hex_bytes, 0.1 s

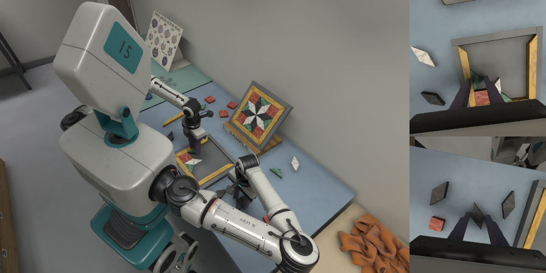R 129 902 458, 0 100 0, -59 0 81, 48. L -65 889 729, 0 100 0, 57 0 -82, 40. Camera 927, -2 74 67, 100 2 0

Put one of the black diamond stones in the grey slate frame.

800800800800800800C507FE8017BE8008008009FD
